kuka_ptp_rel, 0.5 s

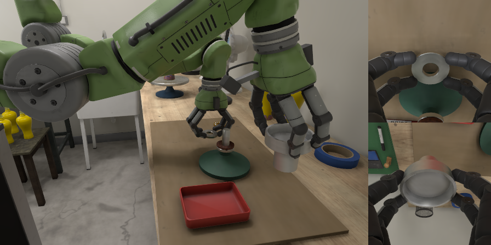R joints 7 -4 73 55 134 134 28, 591 -246 1103, 31 3 -95, -11 99 0, 59, tips 19 -39 146, 18 36 146, -18 36 146, -18 -40 146. L joints -16 3 59 40 135 127 -24, 545 67 952, 0 0 -100, 100 10 0, 33, tips 19 25 130, 18 -24 130, -18 -24 131, -18 26 131. Torso joints 809. Base. Camera 364 -567 1274, 15 91 -39, 99 -16 0

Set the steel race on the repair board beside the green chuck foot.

R: GRIP(44.6)
L: PTP_REL {A1 0.48, A2 0.97, A3 -6.37, A4 0.85, A5 4.20, A6 -7.11, A7 3.71}
L: GRIP(18.7)
L: SET_thumb({thumb_x -0.4, thumb_y 2.7, thumb_z 0.5})
L: SET_index({index_x 0.0, index_y -4.8, index_z 2.0})
L: SET_middle({middle_x 0.0, middle_y -5.0, middle_z 2.0})
L: SET_ring({ring_x 0.0, ring_y 6.5, ring_z 2.5})
